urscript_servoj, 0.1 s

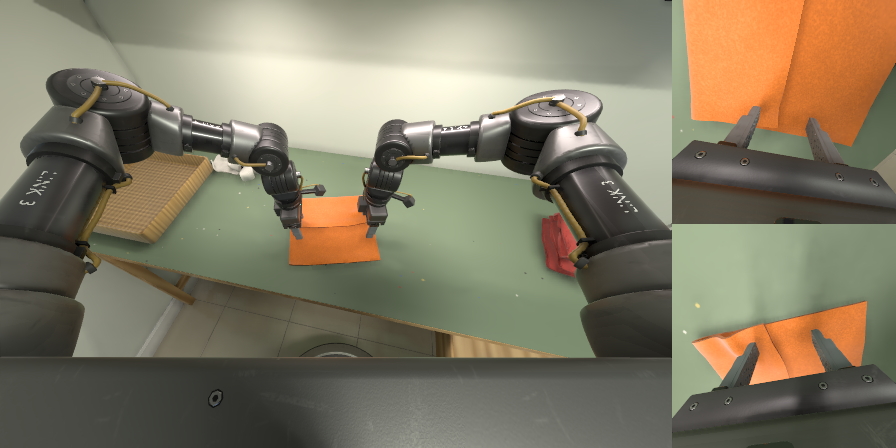R joints 91 14 -109 93 -67 -2 75, 530 -98 816, 4 7 -100, -100 -6 -5, 74. L joints 95 16 -117 98 -59 0 -96, 521 114 816, 5 -7 -100, -100 -6 -4, 65. Torso joints 696. Base. Head 0 54. Camera 123 0 1382, 58 0 -81, 0 -100 0
servoj([1.5846, 0.2525, -1.9055, 1.6163, -1.1625, -0.0294, 1.3028]) # right
rq_move(84) # right
servoj([1.6637, 0.2710, -2.0455, 1.7048, -1.0370, -0.0069, -1.6672]) # left
rq_move(105) # left
set_torso([0.696])
set_base([0.000, 0.000, 0.0000])
set_head([0.0012, 0.9509])

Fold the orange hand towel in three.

servoj([1.5954, 0.2645, -1.9098, 1.6809, -1.1623, -0.0439, 1.3507]) # right
rq_move(107) # right
servoj([1.6701, 0.2820, -2.0392, 1.7674, -1.0454, -0.0306, -1.6233]) # left
rq_move(119) # left
set_torso([0.695])
set_base([0.000, 0.000, 0.0001])
set_head([0.0027, 0.9499])
